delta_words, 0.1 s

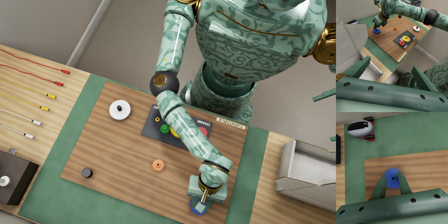R 114 883 24, -10 89 -44, -98 0 22, 30. L 454 687 251, -76 63 -15, -22 -4 97, 110. Base. Camera 1739, 1 93 36, 100 -1 0

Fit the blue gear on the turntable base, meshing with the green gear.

R down 15 away 1 tipaway 0 L right 0 B500500500
